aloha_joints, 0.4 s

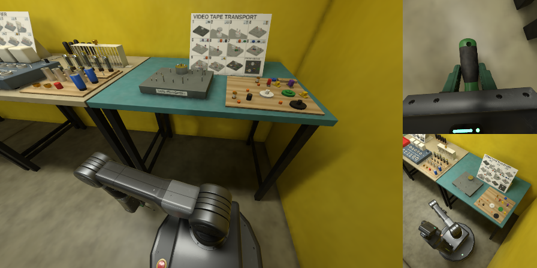R joints -82 93 79 0 -13 9, 200 497 122, 5 35 -94, 95 -29 -5, 33. Torso joints 84. Base. Head 8 43. Camera -88 14 1130, 72 10 -69, 14 -99 0
[-1.423, 1.617, 1.386, 0.005, -0.226, 0.155, 0.30, 0.084, 0.000, 0.000, 0.000, 0.141, 0.759]

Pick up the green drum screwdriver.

[-1.423, 1.625, 1.377, 0.005, -0.224, 0.155, 0.00, 0.112, 0.000, 0.000, 0.000, 0.140, 0.759]
